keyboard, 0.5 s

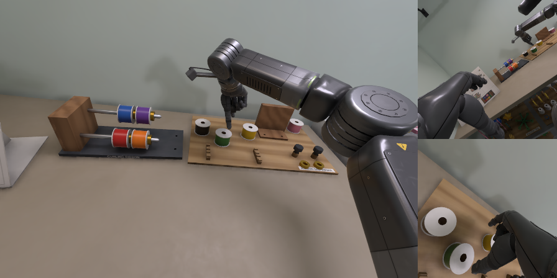R 115 291 530, 25 95 -16, 25 10 96, 61, tips 15 -5 125, 15 98 125, 7 43 74, -10 40 66, -22 39 59. L -323 106 -181, 2 87 50, -3 50 -87, 96, tips 15 12 123, 21 -106 124, 4 -106 125, -13 -107 122, -28 -104 102. Base. Head -24 20. Camera 1172, 8 59 81, 99 -13 0

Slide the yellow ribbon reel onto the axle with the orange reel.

R> d53 f5 w11 e1 l18 x1
